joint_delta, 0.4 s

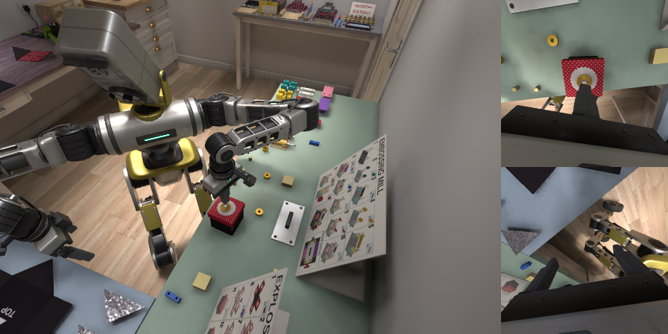R joints 109 80 -95 124 -63 92 -65, 307 -265 124, -12 29 -95, -93 -37 0, 102. L joints 109 45 -91 126 -72 93 -73, 327 136 130, 0 0 -100, 43 -90 0, 0. Torso joints 295. Base. Camera 789 1 774, -62 29 -72, 40 92 2

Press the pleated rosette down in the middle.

R501499501500501501501500 L551529519498559532480533 T499 B500500500
